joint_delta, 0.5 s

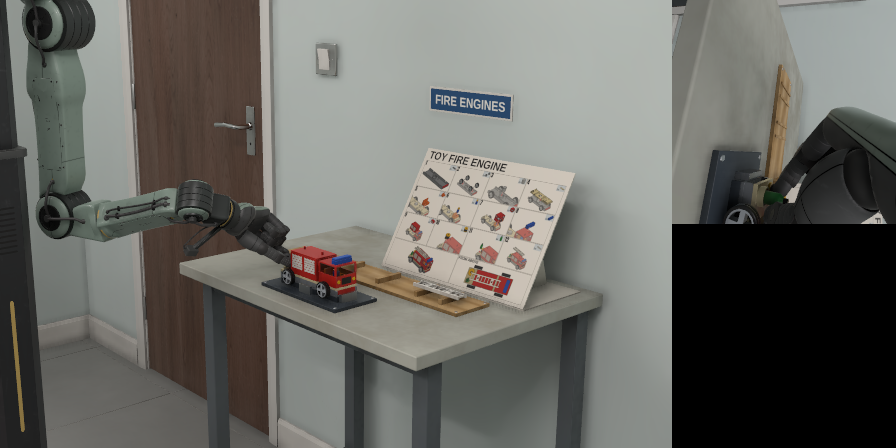R joints 65 -8 115 55 -77 -125, 422 -313 65, 57 -53 -63, 71 70 5, 2, tips 20 41 149, 22 70 150, 8 54 75, -14 52 67. Torso joints 653. Base. Camera -820 -1955 648, 63 74 -24, 76 -65 0

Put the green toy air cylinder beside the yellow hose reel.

R499501499500501500511t500493500i498511500m500499505r500499506
